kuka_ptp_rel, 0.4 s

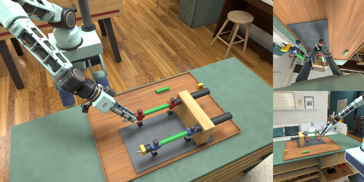R joints 40 49 50 104 6 26 -107, 593 140 933, 26 60 -76, -95 2 -31, 26. Torso joints 353. Base. Camera 1017 3 1592, -61 25 -75, 39 92 -2

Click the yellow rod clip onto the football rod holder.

PTP_REL {A1 0.22, A2 -0.19, A3 0.13, A4 0.07, A5 0.04, A6 0.18, A7 -0.01}
GRIP(41.9)
